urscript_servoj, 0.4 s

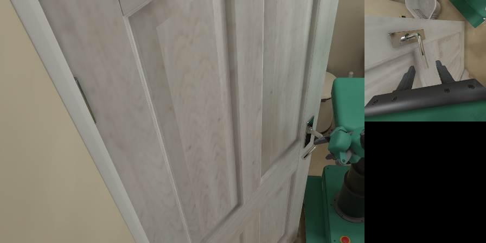R joints 24 4 -25 33 16 16 5, 272 -264 1070, -39 -50 -77, 44 64 -64, 53. Torso joints 385. Camera 1112 -458 2193, -63 -20 -75, -15 98 -13
servoj([0.4193, 0.0727, -0.4380, 0.5751, 0.2846, 0.2819, 0.0916])
rq_move(132)
set_torso([0.385])

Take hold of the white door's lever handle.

servoj([0.4339, 0.0830, -0.4309, 0.5883, 0.2838, 0.2534, 0.0881])
